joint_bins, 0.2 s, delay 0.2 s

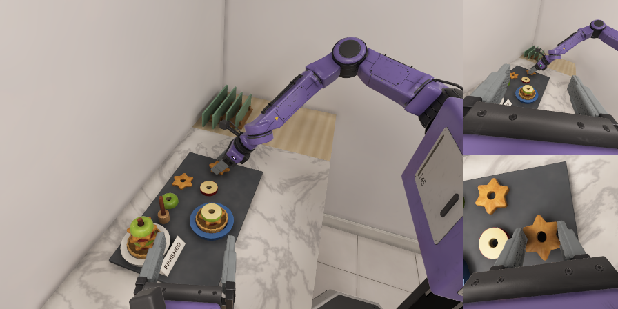R joints 107 32 44 91 49 44 71, 652 -203 49, 59 -2 -81, -3 -100 0, 53. L joints 144 62 15 89 53 -84 96, 538 284 331, 21 -98 -7, -98 -21 6, 94. Torso joints 741. Camera 438 504 709, 18 -75 -64, -96 -27 5

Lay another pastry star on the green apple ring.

131 111 136 129 133 143 133 136 128 128 128 128 128 129 128 255 128
